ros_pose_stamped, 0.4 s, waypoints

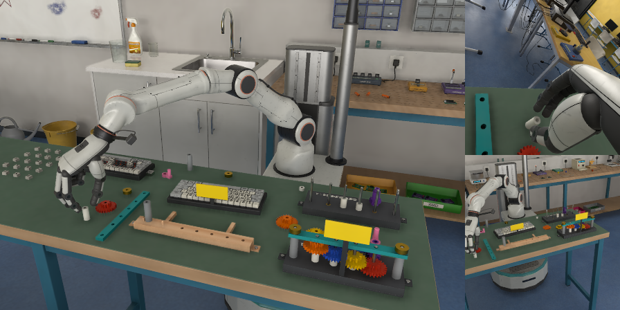R 743 -480 906, 3 -3 -100, 79 -61 4, 26, tips 21 43 176, 33 90 178, 9 90 178, -14 57 94, -30 55 84. Base. Camera 1560 249 1513, -86 -30 -41, -32 95 0
pose: {position: {x: 0.7427, y: -0.4795, z: 0.9056}, orientation: {x: 0.898, y: 0.440, z: 0.008, w: 0.018}}
gripper: {position: 0.0261}
thumb: {thumb_x: 0.0211, thumb_y: 0.0425, thumb_z: 0.1764}
index: {index_x: 0.0333, index_y: 0.0896, index_z: 0.1776}
middle: {middle_x: 0.0092, middle_y: 0.0903, middle_z: 0.1778}
ring: {ring_x: -0.0139, ring_y: 0.0573, ring_z: 0.0939}
little: {little_x: -0.0304, little_y: 0.0555, little_z: 0.0843}
base: {forward: 0.0000, left: 0.0000, turn_left: 0.000}

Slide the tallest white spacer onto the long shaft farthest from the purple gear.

pose: {position: {x: 0.7431, y: -0.4797, z: 0.8858}, orientation: {x: 0.899, y: 0.437, z: 0.008, w: 0.018}}
gripper: {position: 0.0264}
thumb: {thumb_x: 0.0211, thumb_y: 0.0426, thumb_z: 0.1764}
ring: {ring_x: -0.0140, ring_y: 0.0573, ring_z: 0.0941}
little: {little_x: -0.0302, little_y: 0.0555, little_z: 0.0843}
base: {forward: -0.0001, left: -0.0002, turn_left: 0.000}
